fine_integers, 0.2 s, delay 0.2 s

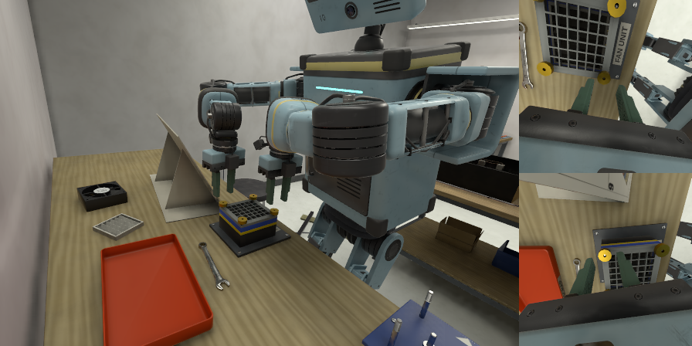R 379 -102 125, -1 0 -100, -96 -28 1, 37. L 258 -7 127, 0 1 -100, -100 -8 0, 37. Base. Camera 621 542 432, -45 -82 -34, -89 46 8
37916,-10157,12522,25067,-18813,-34,3658,25761,-650,12725,-23062,21272,100,3734,0,0,0

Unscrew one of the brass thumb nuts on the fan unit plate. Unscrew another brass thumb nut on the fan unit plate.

37899,-9707,9731,25231,-18824,61,3658,26122,-789,9733,-23190,21221,-11,3734,-19,22,-1
